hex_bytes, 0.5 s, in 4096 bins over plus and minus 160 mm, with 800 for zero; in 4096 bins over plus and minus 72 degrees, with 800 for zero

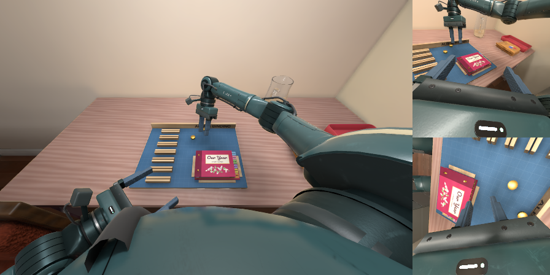R -13 453 472, -14 90 -42, -53 29 80, 40. L -122 348 156, 68 20 70, 72 -1 -70, 110. Base. Head -27 46. Camera 1331, 0 72 69, 100 0 0

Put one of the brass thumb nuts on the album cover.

87B9F98937596A6657A32800800800800800800000800800800800800
